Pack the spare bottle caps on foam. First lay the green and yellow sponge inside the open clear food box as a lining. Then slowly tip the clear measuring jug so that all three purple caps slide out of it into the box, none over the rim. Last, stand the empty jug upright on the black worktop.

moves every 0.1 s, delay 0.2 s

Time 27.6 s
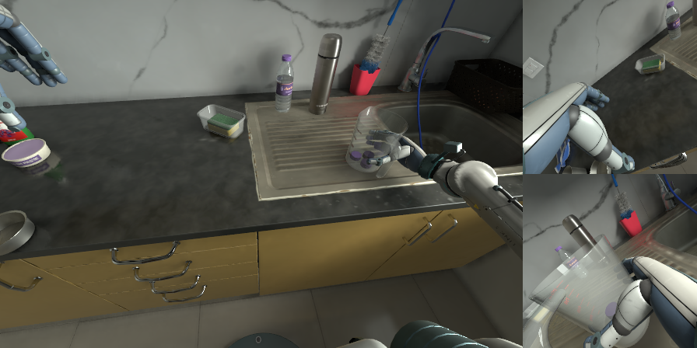C547 R581594374408526530531500595093t515482618i521614613m504610620r487608619l471605596e624586249 L431527317500600500523500403093t515510622i521397619m504395623r487394619l472398598e393530237

Rm500495501
Ri500499500m500501500l500501500
Rt500517506i500491504m500497501r500497501
Rt502536507i500483505m500491501r500495502
Rt503550504i499477506m500485502r500493502
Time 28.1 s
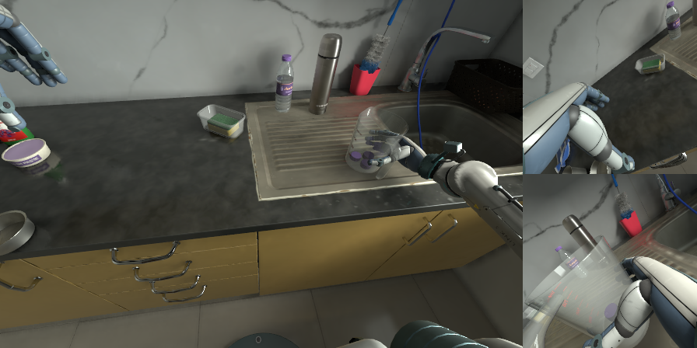C547 R581593374408526530531500595093t515479616i521614612m504605622r487606619l471601599e624586249 L431527317500600500523500403093t515510622i521397619m504395623r487394619l472398598e393530237

Rm501482502r501491502
R500499500t500546499i500478505m501478501r501490503l501498501
Rt498547499r501492502
hold
R500499500t498548499
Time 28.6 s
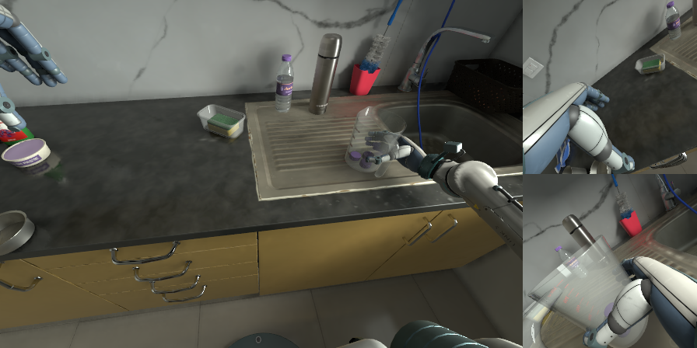C547 R581594374408526530531500595093t518488621i521606616m503605623r487604620l471601599e624586249 L431527317500600500523500403093t515510622i521397619m504395623r487394619l472398598e393530237

R499495500e500501500
R499490501500501498500e501497499
R498481501500503497500e502490499
R496474501500504496500t498547498r501492502e502486500
R495467502500505494500e502484501
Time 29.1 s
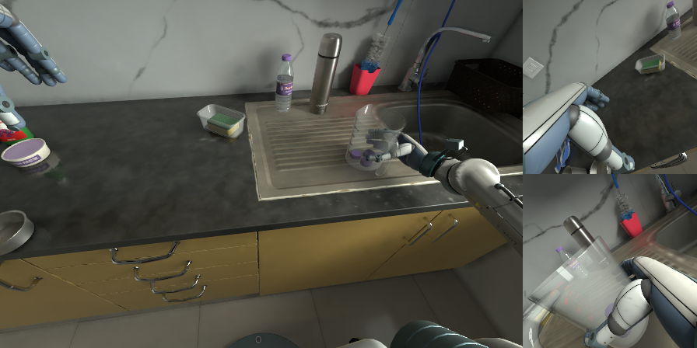C547 R580591374409527531532499595093t516488621i521606616m503605622r487604620l472599599e624585249 L431527317500600500523500403093t515510622i521397619m504395623r487394619l472398598e393530236

R494466503500505493500t497546498m502477502r501491502
R489469504500506493500
R484476507500507493500
R475484510500508492500t496544497m502475501r501489503
R468492512500508491500
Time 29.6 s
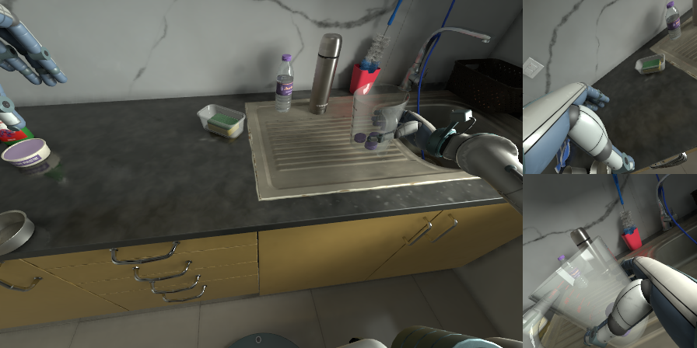C547 R577576376415537539540495591093t516489622i521607616m503606622r488604619l472599599e625577250 L431527317500600500523500403093t515510622i521397619m504395623r487394619l472398598e393530237

R464497514500508490500
R462499516501509490500
R461500516501509490500
R461500516501509491500
R461500516501509491500t497543498i499477505r500488503
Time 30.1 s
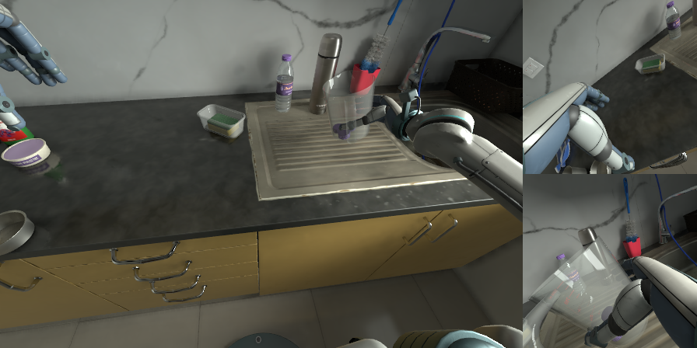C547 R560572382430550550551487585093t515489622i521607616m504606622r488605619l472600599e624571263 L431527317500600500523500403093t515510622i521397619m504395623r487394619l472398598e393530237

R462500515501509490500
R462501515501509490500
R460501516500509490500t496542498m502474501
R460501516500509490500
R460501515501509490500
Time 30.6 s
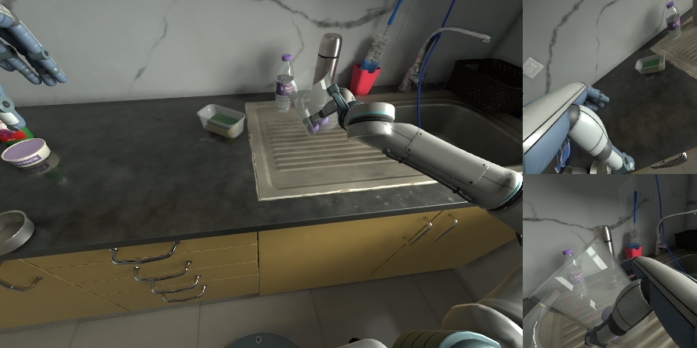C547 R540572391449560562561475575093t515489622i521607616m504606622r487604620l472600599e615568288 L431527317500600500523500403093t515510622i521397619m504395623r487394619l472398598e393530237

R464502514500508489500
R466502513499506488500
R471503511498504486500t496541498r501487503e464498525
R476505509497502485500e468497519
R481506507496501485500e473496514
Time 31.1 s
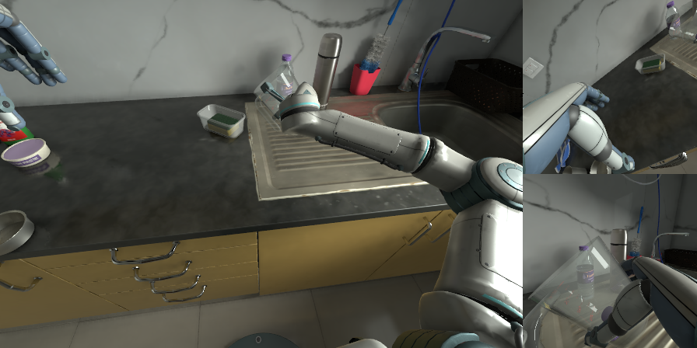C547 R520574399472568568566462565093t515489622i521607616m504606622r487604620l472600599e594564310 L431527317500600500523500403093t515510622i521397619m504395623r487394619l472398598e393530236

R485503506496500487500
R490503504497499491500
R494502502499500494500
R497501500
hold
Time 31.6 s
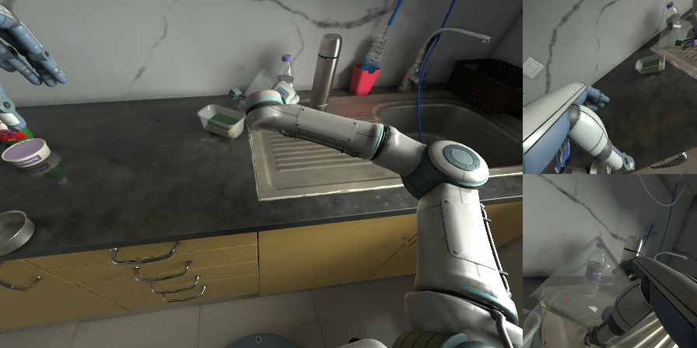C547 R511577403491577564555451567093t515489622i521607616m504606623r487604620l472600599e580562317 L431527317500600500523500403093t515510622i521397619m504395623r487394619l472398598e393530236

R500499500
hold
hold
R499499499499499498500
R497498499499499496500t497541498m502473501r501486503
R493497499498500494500
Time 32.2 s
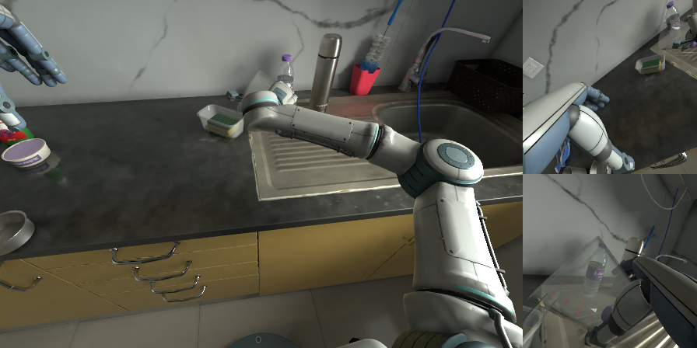C547 R510577403494577564554449567093t515489622i521607616m504606623r487604620l472600599e578562317 L431527317500600500523500403093t515510622i521397619m504395623r487394619l472398598e393530236

R491496499497500492500
R489495500497500490500
R489494500497500488500
R489495500497499487500
R490496501497499488500
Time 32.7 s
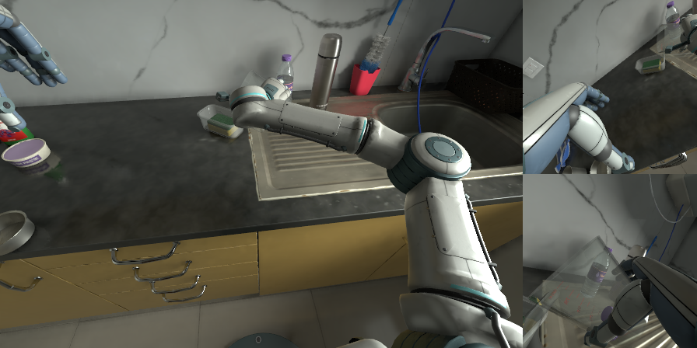C547 R506575403505580560546445569093t516489622i521607616m504606623r487604620l472600599e573560319 L431527317500600500523500403093t515510622i521397619m504395623r487394619l472398598e393530236

R491496502497500488500
R492496502497500489500e482499503
R494497502497500490500
R495497502497500490500
R495497501498500491500
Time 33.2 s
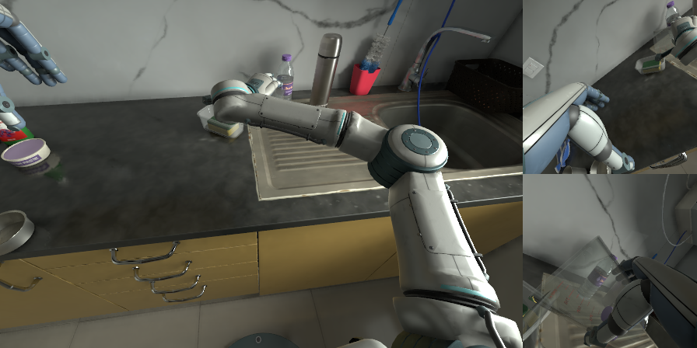C547 R502573403523580556533440573093t516489622i521607616m504606623r487604620l472600599e563557320 L431527317500600500523500403093t515510622i521397619m504395623r487394619l472398598e393530237

R495498500498500493500
R496497501498500494500
R496497501498500494500
R496497501498500493500
R495497501499500494500
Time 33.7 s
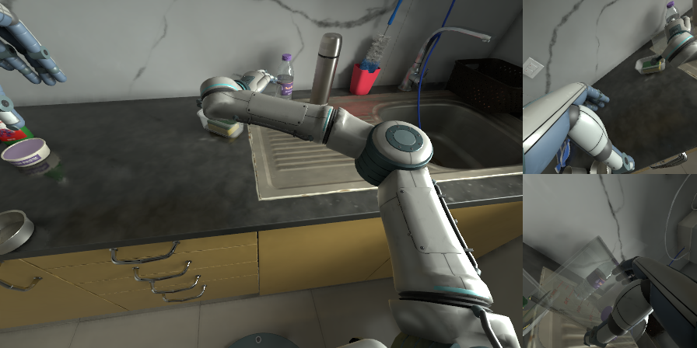C547 R500572404535578552524439576093t516489622i521607616m504606623r487604620l472600599e557556321 L431527317500600500523500403093t515510622i521397619m504395623r487394619l472398598e393530237

R496496501499500495500
R497496500499499495500
R497497500499499496500
R497497501499500496500
R497496501498500496500t496542498i499478504r501486503
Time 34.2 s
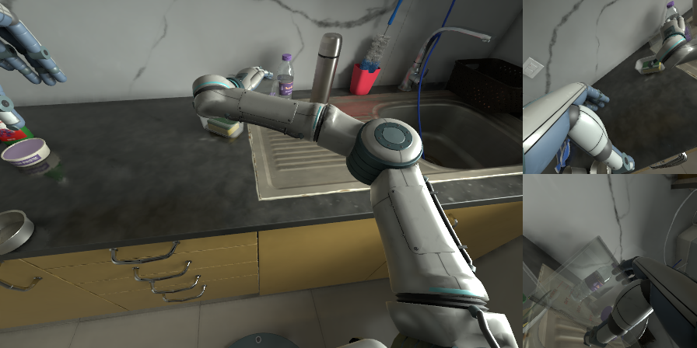C547 R498570404543575550516439577093t516489622i521607616m504606623r487604620l472600599e552554321 L431527317500600500523500403093t515510622i521397619m504395623r487394619l472398598e393530237

R496496501499500496500
R497497501499500496500
R496497500499500496500
R497496500499500496500
R496497500499500496500
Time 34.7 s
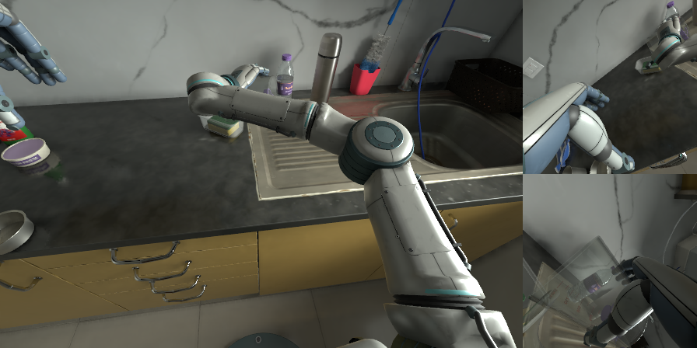C547 R496569405549572548512439579093t516489622i521607616m504606623r487603620l472600599e548553320 L431527317500600500523500403093t515510622i521397619m504395623r487394619l472398598e393530237

R496497501499500495500
R497497501499500495500
R497497501499500496500
R496498501498500496500
R496497501498500496500
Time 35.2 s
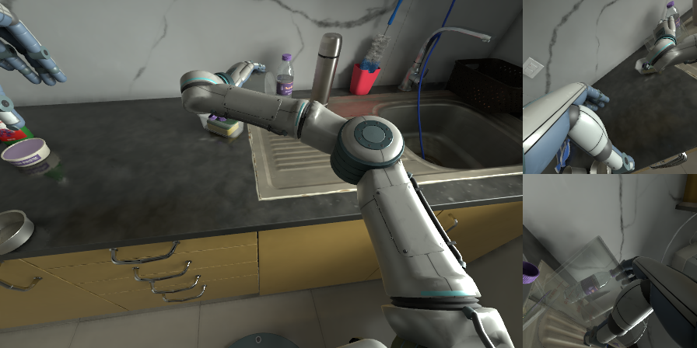C547 R495567405555569547507440580093t517489622i521607616m504606623r487603620l472600599e544553319 L431527317500600500523500403093t515510622i521397619m504395623r487394619l472398598e393530237

R496497500499500496500
R497497501499500496500
R496498501499499496500e492503501
R496497501499500496500
R496498501499500496500
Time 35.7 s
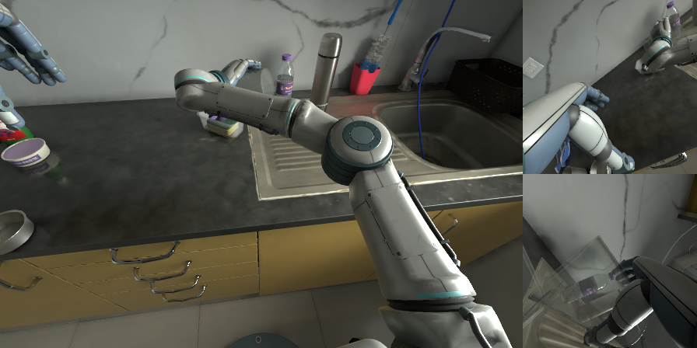C547 R493565406560566545502442581093t517489622i521607616m504606623r487603620l472600599e540552319 L431527317500600500523500403093t515510622i521397619m504395623r487394619l472398598e393530237

R496498501499500496500
R496497500499500496500
R496497500499500495500
R496498501499500495500
R497498501499500496500t495542497i500478504r501485503
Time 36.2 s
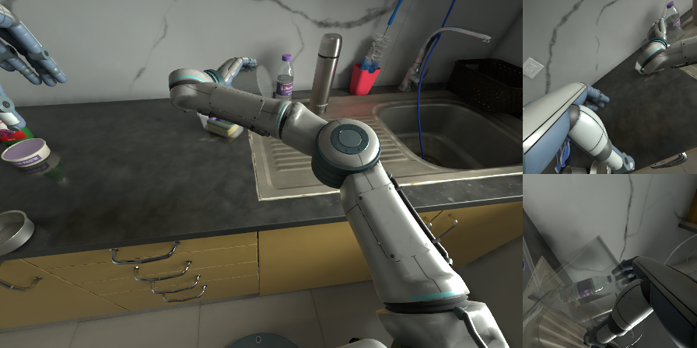C547 R491565406566562544498444583093t517489622i521607616m504606623r487603620l472600599e535553318 L431527317500600500523500403093t515510622i521397619m504395623r487394619l472398598e393530236

R497498501499499497500
R498498501
R499499500500500499500
hold
hold
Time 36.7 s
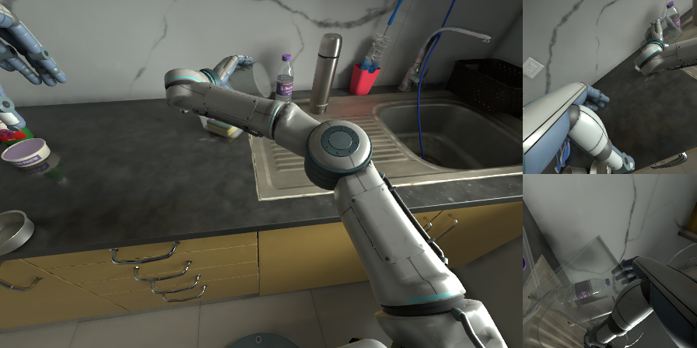C547 R490564407569558543494445583093t517489622i522607616m504606623r488603620l472600599e532553317 L431527317500600500523500403093t515510622i521397619m504395623r487394619l472398598e393530237

hold
R501499499500500502500
R503499499501500505500
R507498498503500509500
R511497497504501513500
R513497496505501516500
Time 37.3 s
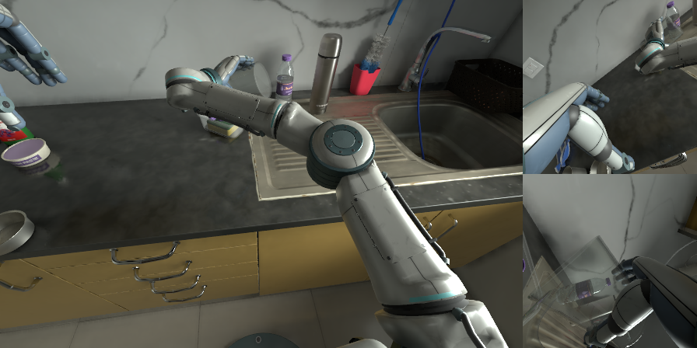C547 R490564407566561544496444583093t517489622i522607616m504606623r488603620l472600599e533553317 L431527317500600500523500403093t515510622i521397619m504395623r487394619l472398598e393530237

R514497495505500518500e530500505
R514497495505500518500e530502504
R514498496505501518500e527502502
R511499494504500517500
R508500492502498517500
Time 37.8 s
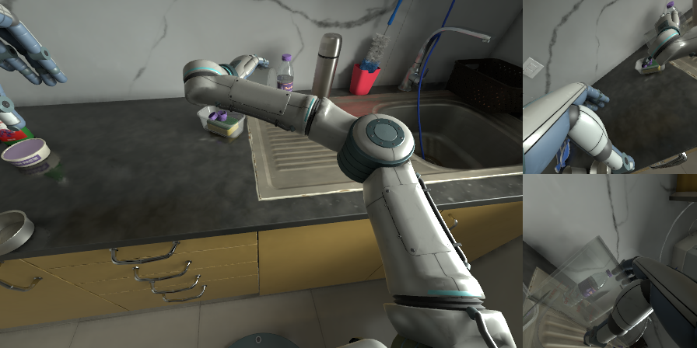C547 R496563405545574550515439577093t517489622i522607616m504606623r488603620l472600599e547552320 L431527317500600500523500403093t515510622i521397619m504395623r487394619l472398598e393530237

R502501490499495517500
R496503488497493516500
R491505485496492515500
R489506484495491515500e519507499
R489506484494490515500e519509499
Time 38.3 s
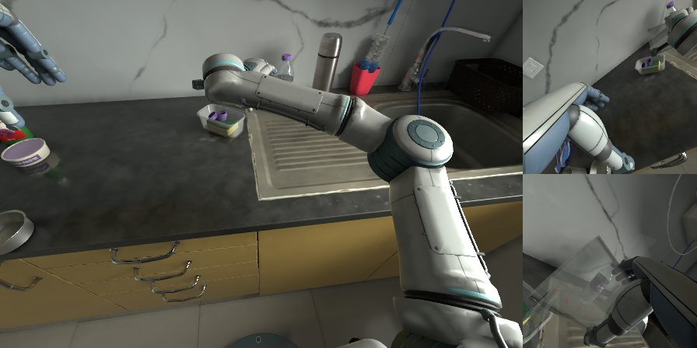C547 R497564400516584552527446579093t517489622i522607616m504606623r488603620l472600599e561552319 L431527317500600500523500403093t515510622i521397619m504395623r487394619l472398598e393530237

R490506485494490515500
R489506485494490515500
R488507485495490515500
R488507484495490515500
R489507485494490515500
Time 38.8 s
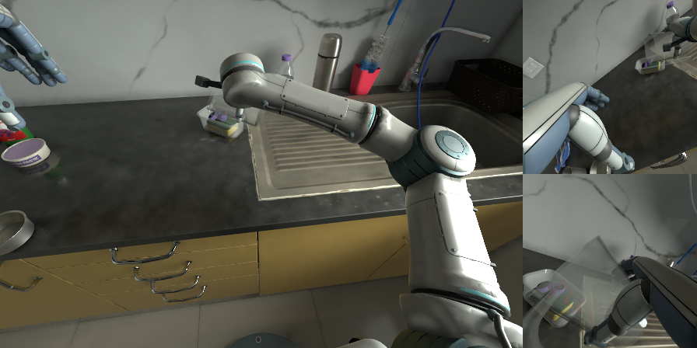C547 R489568391482589542525463589093t517489622i522607616m504606623r488603620l472600599e572556318 L431527317500600500523500403093t515510622i521397619m504395623r487394619l472398598e393530237

R490507485494490515500e517514496
R489507485495490515500e516516496
R488507486495490515500e514515496
R488507486494490515500
R489509485494490515500
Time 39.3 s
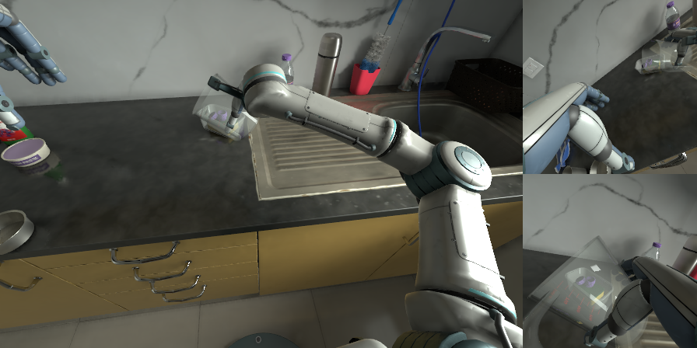C547 R482572382451583527515478596093t516489622i522607616m504606623r488603620l472600599e581562316 L431527317500600500523500403093t515510622i521397619m504395623r487394619l472398598e393530237

R489509485495490515500
R488508486495490515500
R487508485494489516500
R488508486494490515500
R488509485495490515500
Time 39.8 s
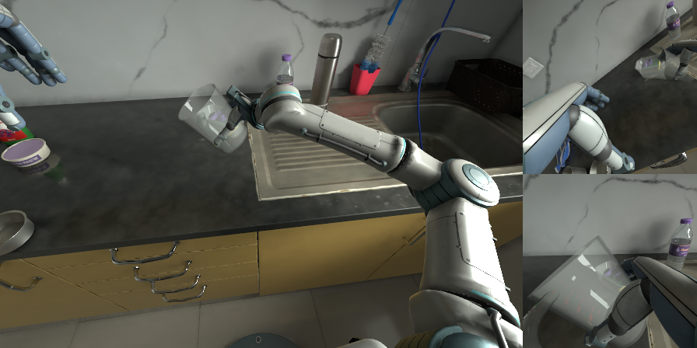C547 R475576373427568507500490600093t516489622i522607616m504606623r488603620l472600599e588570314 L431527317500600500523500403093t515510622i521397619m504395623r487394619l472398598e393530237

R487509486495490515500e505518496
R487509486494490515500e502520497
R487509486494490515500e501519497
R487509485495490515500e501515497
R488511487495491514500
